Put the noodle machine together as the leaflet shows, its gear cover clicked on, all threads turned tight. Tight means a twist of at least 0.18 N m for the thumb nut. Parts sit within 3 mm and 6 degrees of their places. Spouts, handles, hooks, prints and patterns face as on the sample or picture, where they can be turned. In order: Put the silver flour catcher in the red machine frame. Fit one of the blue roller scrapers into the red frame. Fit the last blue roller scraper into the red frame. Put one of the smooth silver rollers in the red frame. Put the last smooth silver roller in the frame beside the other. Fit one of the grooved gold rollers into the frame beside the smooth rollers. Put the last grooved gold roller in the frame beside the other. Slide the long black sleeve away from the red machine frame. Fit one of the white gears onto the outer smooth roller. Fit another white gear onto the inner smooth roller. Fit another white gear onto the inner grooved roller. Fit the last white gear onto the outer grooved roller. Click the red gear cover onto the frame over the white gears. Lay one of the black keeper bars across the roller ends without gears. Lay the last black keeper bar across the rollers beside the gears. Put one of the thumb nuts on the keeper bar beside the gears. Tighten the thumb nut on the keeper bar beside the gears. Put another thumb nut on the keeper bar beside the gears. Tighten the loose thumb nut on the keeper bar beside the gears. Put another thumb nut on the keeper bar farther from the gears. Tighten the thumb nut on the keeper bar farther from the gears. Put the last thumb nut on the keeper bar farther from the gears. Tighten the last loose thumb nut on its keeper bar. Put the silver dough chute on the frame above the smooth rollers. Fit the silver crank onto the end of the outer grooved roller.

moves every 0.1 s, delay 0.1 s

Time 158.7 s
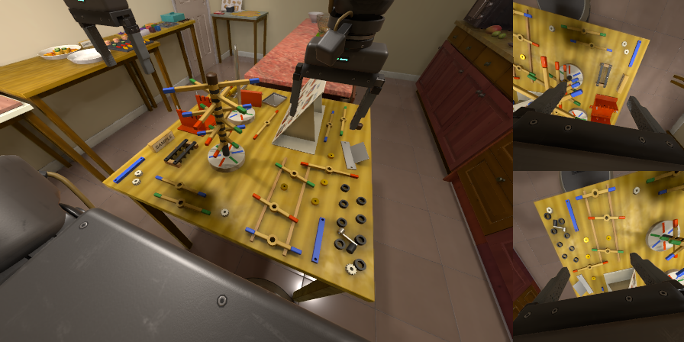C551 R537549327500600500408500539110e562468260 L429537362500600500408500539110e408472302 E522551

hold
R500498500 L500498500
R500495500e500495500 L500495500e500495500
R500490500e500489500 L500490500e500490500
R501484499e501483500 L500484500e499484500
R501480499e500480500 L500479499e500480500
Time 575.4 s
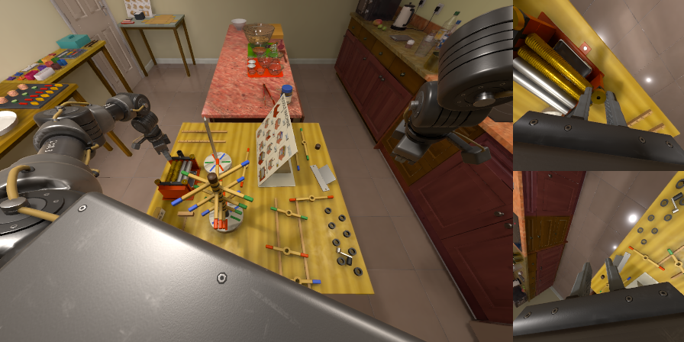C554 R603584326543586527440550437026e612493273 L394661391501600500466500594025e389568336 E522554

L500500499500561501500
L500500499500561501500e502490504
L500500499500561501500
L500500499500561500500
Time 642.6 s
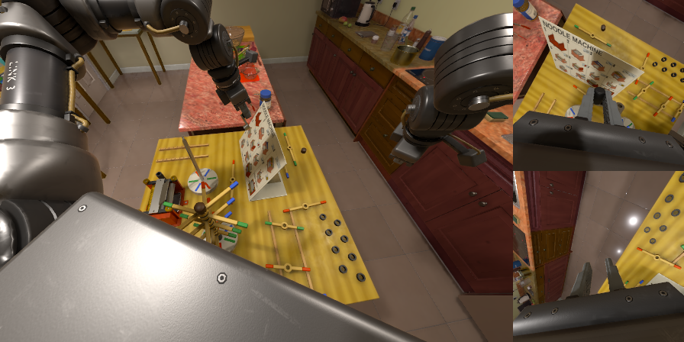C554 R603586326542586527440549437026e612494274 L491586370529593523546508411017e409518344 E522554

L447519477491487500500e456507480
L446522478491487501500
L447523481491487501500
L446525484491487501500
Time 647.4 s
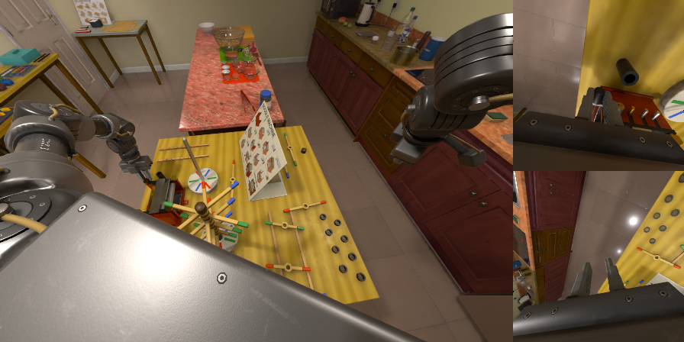C554 R603586326543586527440550437026e612494274 L372672364505598479599498514017e382564330 E522554

hold
L501505500500500500507
L502511500
L504515500
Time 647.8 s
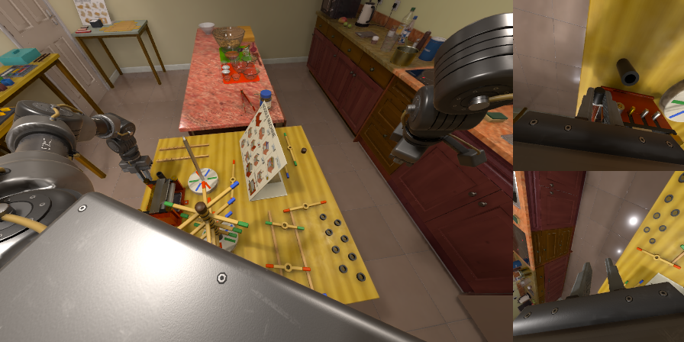C554 R603586326543586527440550437026e612494275 L372673364505598479599498514018e383566331 E522554

L506515501
L507514501
L510513501
L512511502
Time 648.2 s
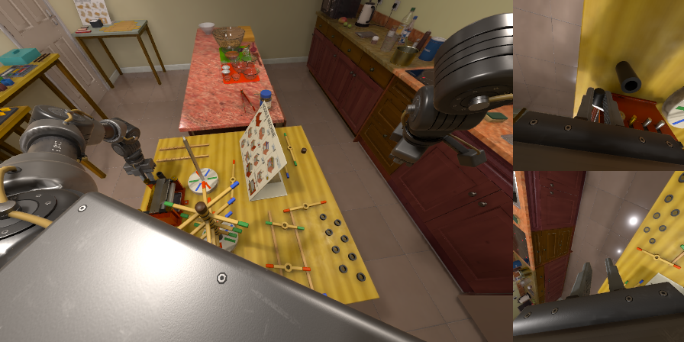C554 R603586326543586527440550437026e612494274 L374678364505598479599498514018e385569332 E522554

L514510503
L517507503
L518504503
L519502503500499500507
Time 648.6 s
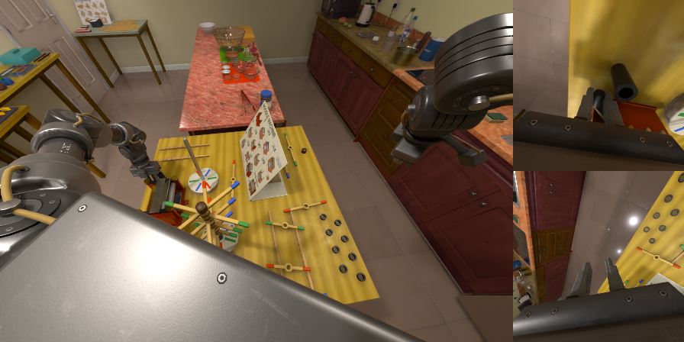C554 R603586326543586527440550437026e613494274 L379683364504598479599498513018e388572333 E522554

L517500502
L513499502
hold
hold
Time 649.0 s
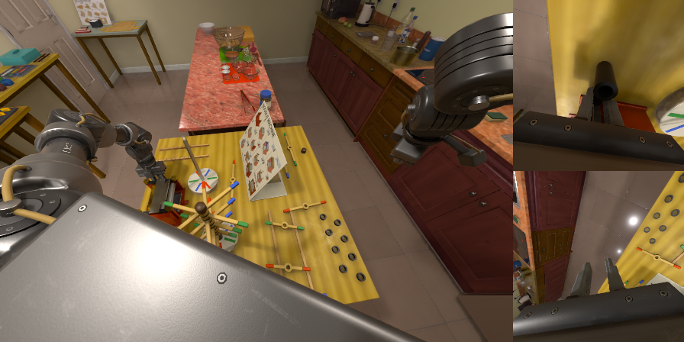C554 R603586326543586527440550437026e612494274 L383683365504598479599499514018e389572334 E522554

L501499500500500500507
hold
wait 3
L500500500500500500510
L500500500500500500509
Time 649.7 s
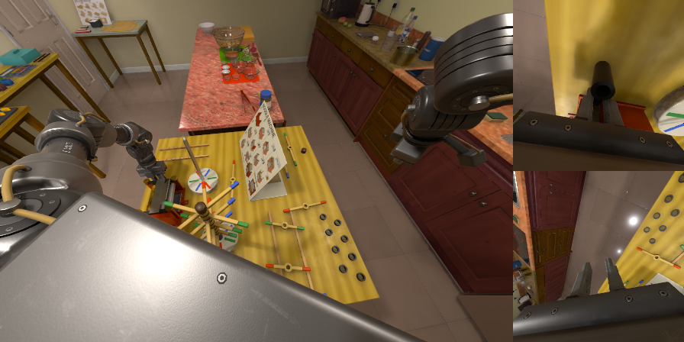C554 R603586326543586527440550437026e612494274 L384683365505598479599498514018e389572334 E522554

hold
hold
L500493500
L500483500
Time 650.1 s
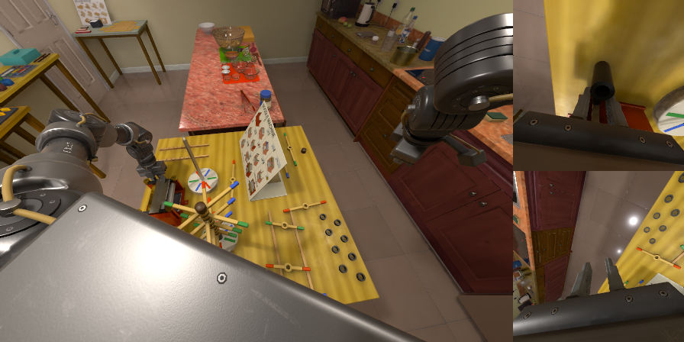C554 R603586326543586527440550437026e612494274 L384683365505598479599498514027e388571334 E522554

L500471502
L499462504
L499460506
L499464508
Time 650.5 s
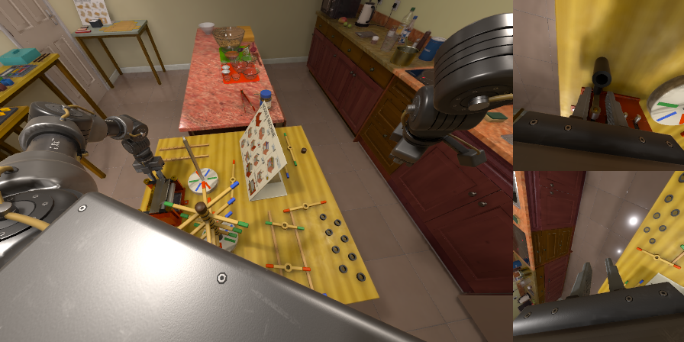C554 R603586326543586527440550437026e612494274 L384674366504598480599498514027e385565333 E522554

L499470509
L499476509
L499484506
hold
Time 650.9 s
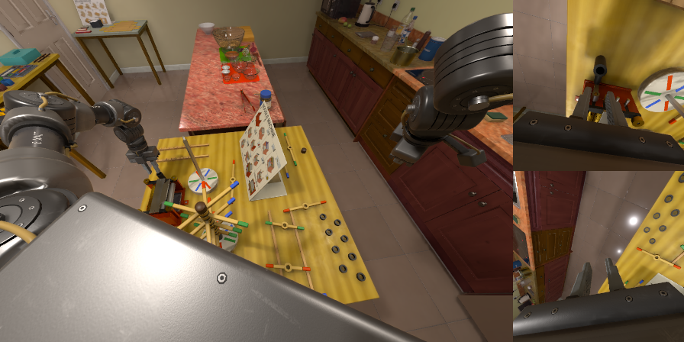C554 R603586326543586527440550437026e612494274 L383661370505598480599498514027e383558333 E522554

hold
L500500500
hold
L502499501
L510493504501503499500
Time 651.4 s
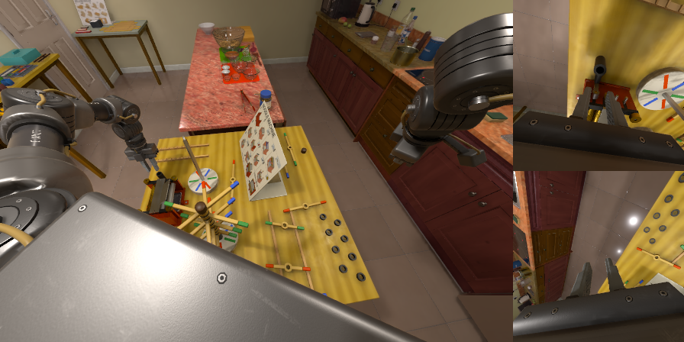C554 R603586326543586527440550437026e612494274 L383660370505598479599498514027e383558333 E522554

L520485509503507497500
L532476514505511496500
L540470516505513495500
L546466519506515495500
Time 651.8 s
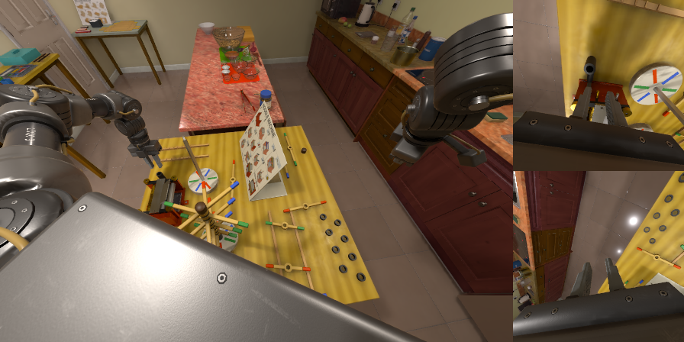C554 R603586326543586527440550437026e612494274 L392653374506598483600494503027e383553333 E522554

L547466520507516495500
L549465521507517494500
L548465520507516495500
L549465520507516495500
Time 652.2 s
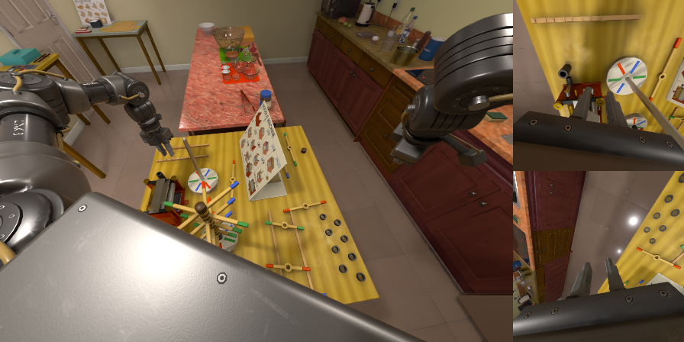C554 R603586326543586527440550437026e612494274 L410640382510599490597488481027e385547336 E522554

L548465519507516495500
L549465518508517496500
L549465516508516496500e516480510
L551465512508517497500e518476510
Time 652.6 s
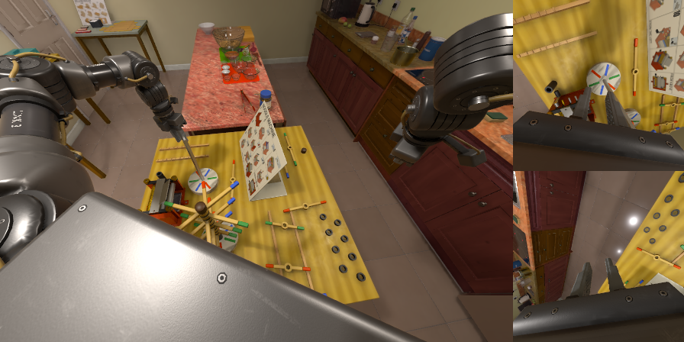C554 R603586326543586527440550437026e612494274 L426628388514599496591486462027e389543338 E522554

L551465508508516497500
L552466503509516497500
L552467500509516497500
L553467496509516498500
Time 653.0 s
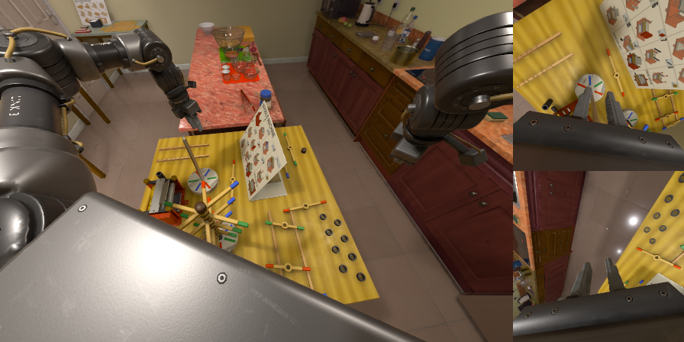C554 R603586326543586527440550437026e612494274 L448613392519598505578488439027e397533342 E522554

L552468492509516498500
L553468488509516498500
L552470485509516499500e517482505
L551471481509516499500e520480505
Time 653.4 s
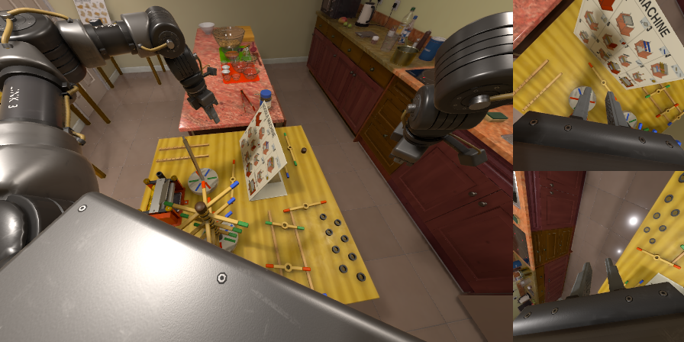C554 R603586326543586527440550437026e612494274 L466602389522597512565494424027e402529344 E522554

L551472479510516499500
L548474479509515500500
L545476480509514500500
L540478482508512500500
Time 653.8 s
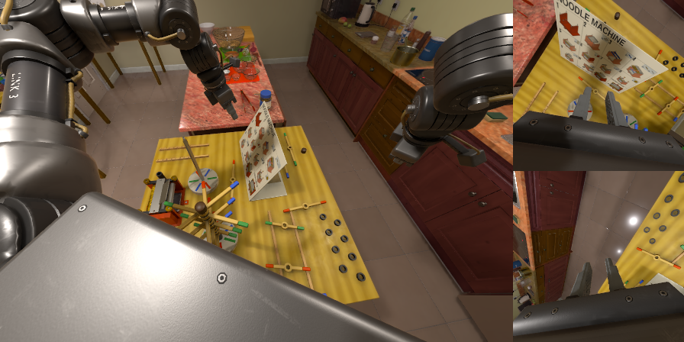C554 R603586326543586527440550437026e612494275 L487590381526594520546506411027e413520347 E522554

L534482485507510500500
L525486488505508500500
L519489491503506500500
L511494495502503500500
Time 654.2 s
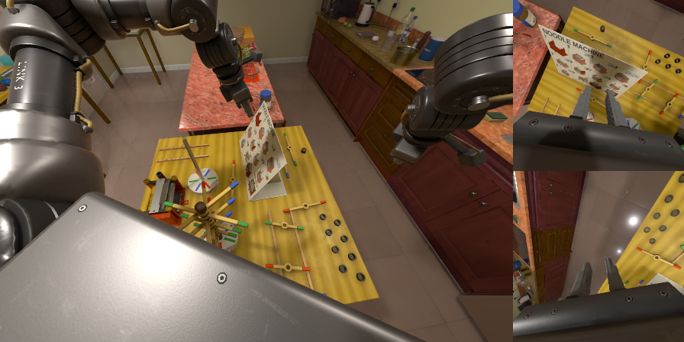C554 R603586326542586527440550437026e612494275 L499584375529592525534514407027e420516348 E522554

hold
L500500500
hold
hold
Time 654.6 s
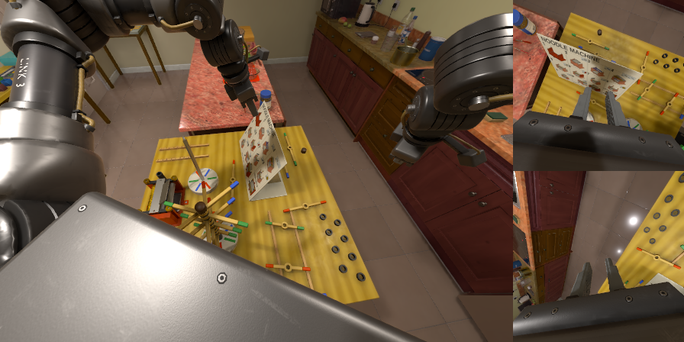C554 R603586326543586527440550437026e612494274 L502583374529592525533515407027e421516348 E522554

hold
hold
hold
hold
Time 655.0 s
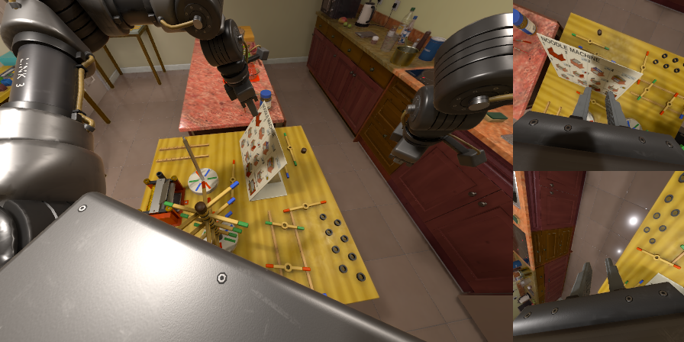C554 R603586326543586527440550437026e612494274 L502583374529592525533515407027e421516348 E522554

hold
hold
hold
hold
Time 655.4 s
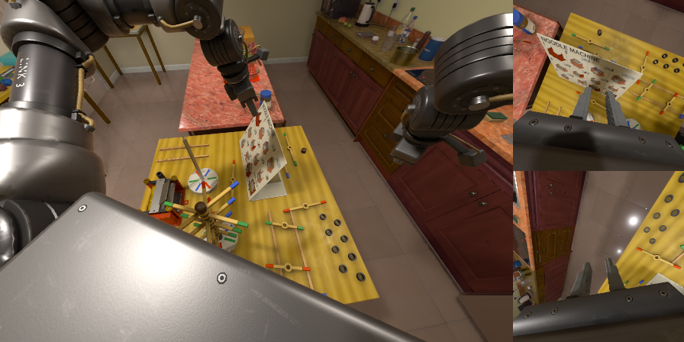C554 R603586326542586527440550437026e612494274 L502583374529592525533515407027e421516348 E522554

done
